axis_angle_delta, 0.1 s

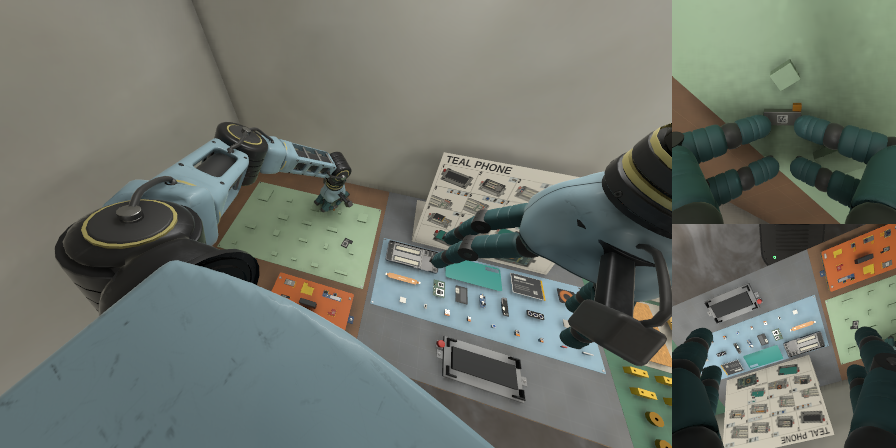R 279 -56 453, 0 0 -100, 0 100 0, 112, tips 19 -66 131, 19 66 131, -19 66 131, -19 -66 131. L 523 377 -1, 4 17 -98, -97 23 0, 15, tips 19 14 110, 19 -17 110, -19 -11 110, -19 13 109. Base. Camera 108 42 684, 44 33 -84, 60 -80 0

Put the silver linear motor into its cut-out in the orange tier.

right position: 0.1 0.0 0.0
left position: 0.1 0.0 -0.2; rotation: 0.36 0.91 0.23 0.1; gripper: 1.6; thumb: 0.0 0.2 0.0; index: 0.0 0.0 -0.1; middle: 0.0 0.4 0.0; ring: 0.0 -0.5 0.0
base: 0.0 0.0 0.0
